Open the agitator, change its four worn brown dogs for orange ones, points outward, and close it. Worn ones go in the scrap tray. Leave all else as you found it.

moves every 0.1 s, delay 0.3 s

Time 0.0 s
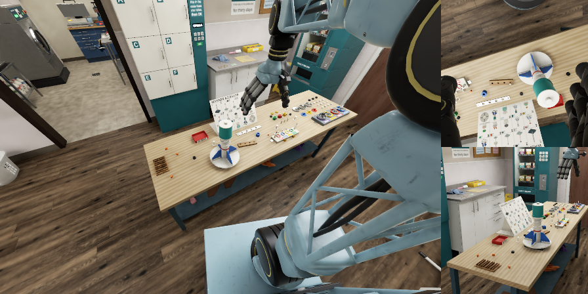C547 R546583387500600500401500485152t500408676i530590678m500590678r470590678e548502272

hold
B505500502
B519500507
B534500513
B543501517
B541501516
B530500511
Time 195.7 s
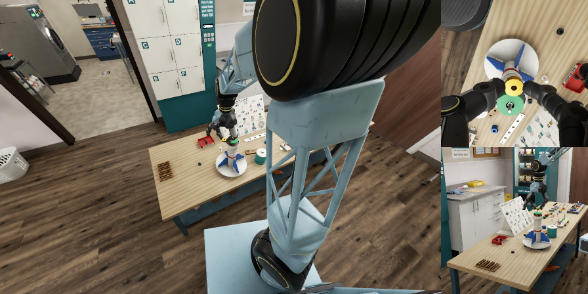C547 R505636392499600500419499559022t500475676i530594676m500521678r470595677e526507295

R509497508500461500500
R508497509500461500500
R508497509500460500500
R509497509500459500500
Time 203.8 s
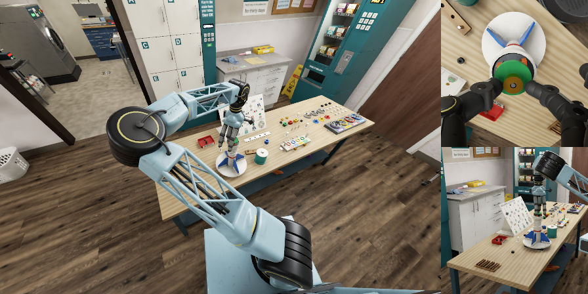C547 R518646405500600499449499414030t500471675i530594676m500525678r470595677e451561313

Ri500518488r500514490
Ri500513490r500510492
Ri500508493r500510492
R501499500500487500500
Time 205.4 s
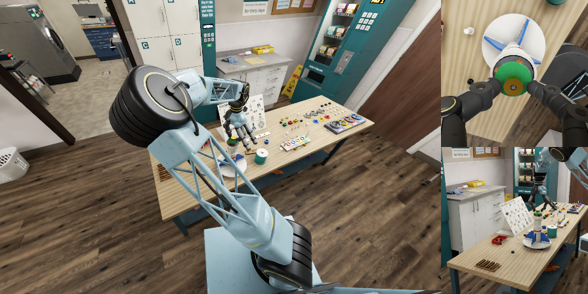C547 R519646405501600499579499439033t500470676i530624657m500527678r470623659e470537309

R501500501501450500500e530481498
R500500501501450500500
R499500500500450500500
R501499500500450500500
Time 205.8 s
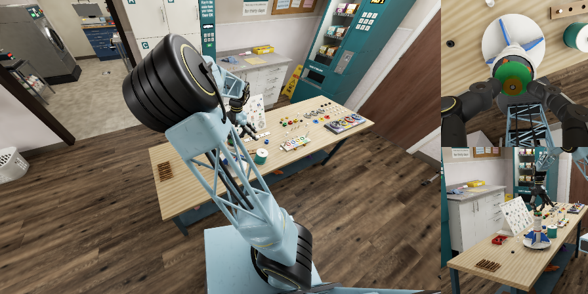C547 R520646405501600500600499498033t500470676i530624657m500527678r470622659e484527308

R501499500500451500500e527488500
R500500500500452500500
R499500500500452500500
R500500500501452500500
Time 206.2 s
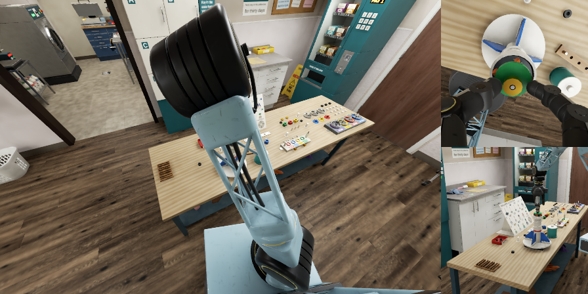C547 R519646406501600500568499573033t500470676i530624657m500527678r470622659e497520307

R500499500501453500500e519493501
R499500500500454500500
R499500500500454500500
R501500499500454500500
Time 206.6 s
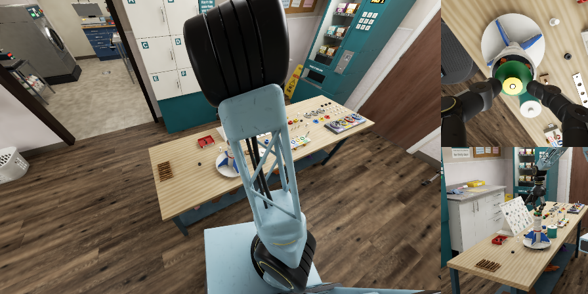C547 R519646406500600501503499600033t500470676i530624657m500527678r470622659e507515308

R500499499500454500500e514497502
R499500499500454500500
R499501500500454500500
R501500500500455500500
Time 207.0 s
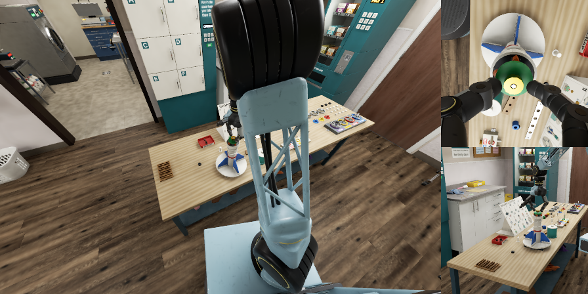C547 R519646406500600501446499584033t500470676i530624657m500527678r470622659e515513308

R501500500500456500500
R500500499500456500500e508499501
R500500499500456500500
R500500499500456500500
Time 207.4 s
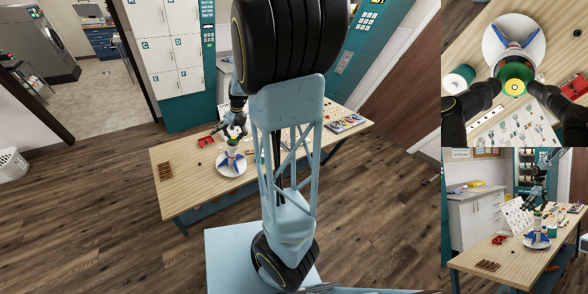C547 R519646406499600500403499523033t500470676i530624657m500527678r470622659e520512309

R501500500500455500500
R501500500500455500500
R500500500500456500500
R500500499500456500500t500503500m500498500r500502498e506499501
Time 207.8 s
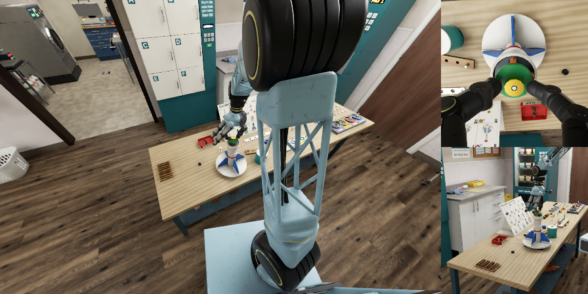C547 R519646405499600500409499459033t500470676i530624657m500527678r470622659e525512310

R501499499500456500500t500505500m500495500
R500500500500458500500t500505500
R501500500500472500500t500505500m500495500
R500500500500489500500t500499500m500495500
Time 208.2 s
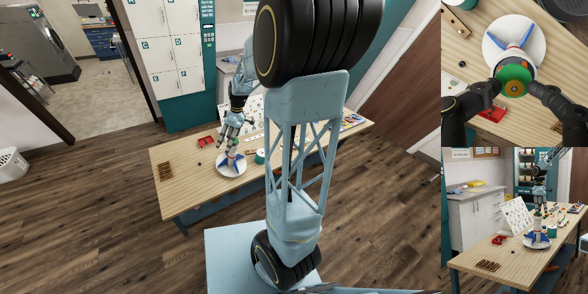C547 R519646405500600499454499411033t500471676i530624657m500527678r470622659e528511310

Rt500501500m500499500
Rt500506498i500498502m500493497r500502498
Rt500513496i500493506m500485494r500498501
R500500500t500516494m500479491r500494505
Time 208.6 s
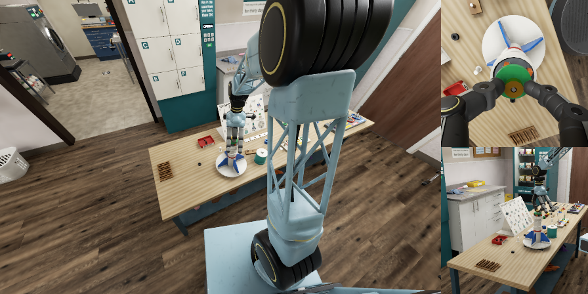C547 R519646405500600499494499400024t500475676i530624657m500522678r470621660e531511311

R500500500500502500500i500492506m500480492r500493506
R499500500500516500500t500515495i500492506m500480492r500494504
R499499500500534500500i500492506r500495504
R499499500500543500500i500492505r500495503
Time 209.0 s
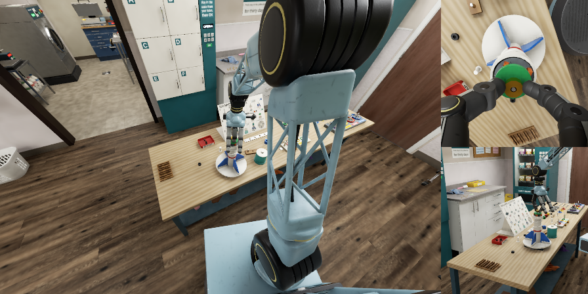C547 R519646405500600499494499400022t500476676i530621660m500521677r470618663e531511311

R499500500500545500500i500492505m500479492r500494504e489501498
R499500501500545500500i500492505
R499499501500545500500i500492505r500495503
R499499502500545500500i500492504r500498501
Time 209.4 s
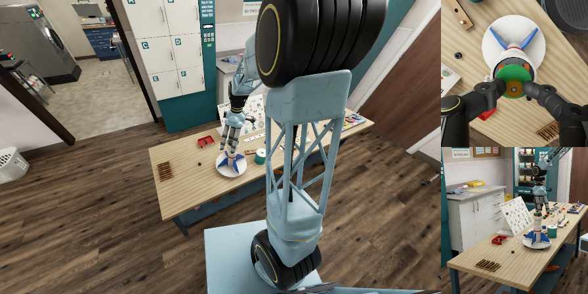C547 R519646405500600499462499407021t500477675i530612667m500521677r470610669e529511311

R500499502500545500500
R500500502500545500500t500513495r500498501e488502498
R500500503501546500500i500496501
R500499503501546500500
